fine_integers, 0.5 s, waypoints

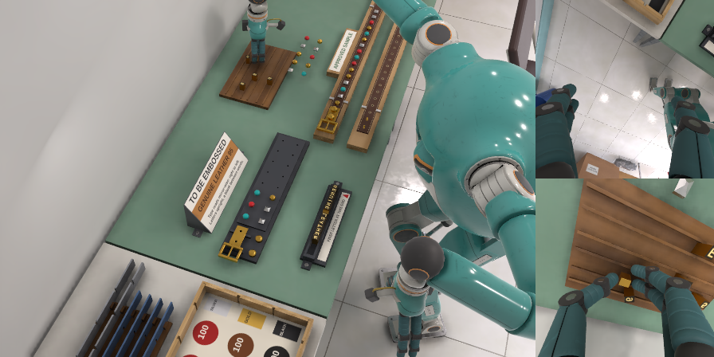R 534 -516 34, 1 4 -100, 2 100 4, 17, tips 0 -17 146, 12 17 146, -12 17 147. L 330 480 234, 0 0 -100, 0 -100 0, 126, tips 0 75 145, 12 -74 147, -12 -74 147. Base. Camera 634 978 1394, -5 -60 -80, -100 9 0
53373,-51638,3448,265,31268,638,1730,0,-1743,14550,1152,1664,14642,-1151,1731,14710,33029,47960,23442,-31413,-21,-12,12610,0,7514,14545,1151,-7408,14653,-1152,-7408,14653,0,0,0

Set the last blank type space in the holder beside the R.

53351,-51667,3464,269,31268,637,696,0,-1187,14455,1151,1241,14548,-1152,1132,14610,33030,47960,23438,-31413,-21,-9,12610,0,7515,14544,1152,-7408,14653,-1151,-7408,14653,-5,-6,1
